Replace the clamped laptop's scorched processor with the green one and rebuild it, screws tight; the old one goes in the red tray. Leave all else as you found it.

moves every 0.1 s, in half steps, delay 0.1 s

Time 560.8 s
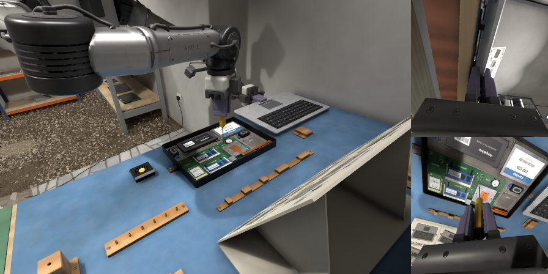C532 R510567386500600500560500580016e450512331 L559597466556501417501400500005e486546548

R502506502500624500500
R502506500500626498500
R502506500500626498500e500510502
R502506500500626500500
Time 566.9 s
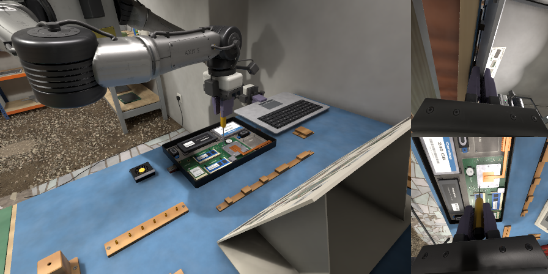C532 R511567386500600500547500412016e450517331 L559597466556501417501400500005e486546548

R500506498500626500500e498510500
R498506498500624500500
R498506498500624500500
R498506498500626500500e496516500
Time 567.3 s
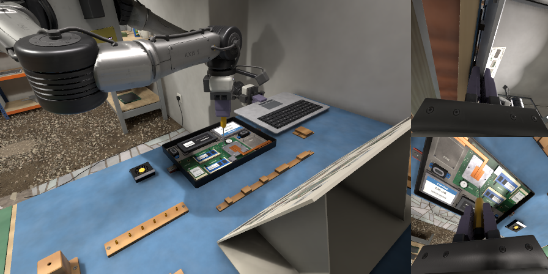C532 R511567385500600500471500404016e450518331 L559597466556501417501400500005e486546548

R498506498500626500500
R498506500500626500500
R498506500500626500500e498512502
R498506500500616500500
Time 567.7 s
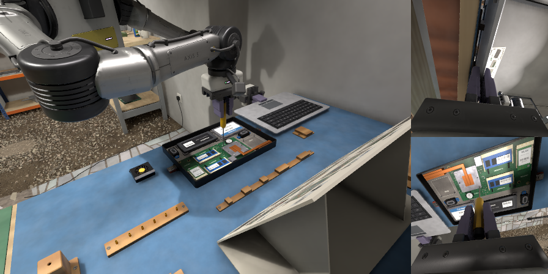C532 R511567385500600500407500463016e449521332 L559597466556501417501400500005e486546548

R498506500500574500500
R498506500500530500500
hold
hold
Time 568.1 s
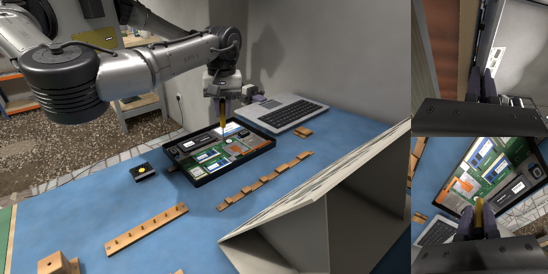C532 R510567385500600500400500506016e449523332 L559597466556501417501400500005e486546548

R500498500
R500492500500494500500
R500492500500452500500
R502496500500406500500
R502500500500382500500e504482498
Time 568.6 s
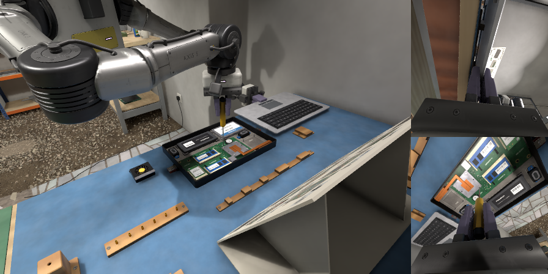C532 R510566385500600500402500483016e449521332 L559597466556501417501400500005e486546548

R502500502500378500500
R502498502500378500500
R502500502500378500500
R502500502500376500500e504484500
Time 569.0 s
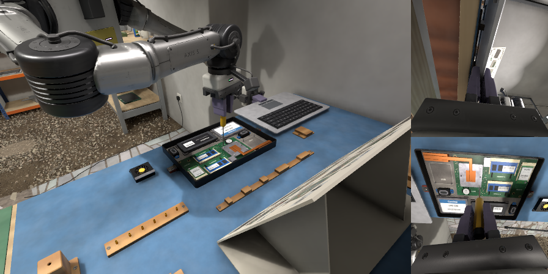C532 R511566385500600500442500419016e449519331 L559597466556501417501400500005e486546548

R500500502500376500500
R500498502500378500500
R500500502500378500500
R500500504500378500500e502488500
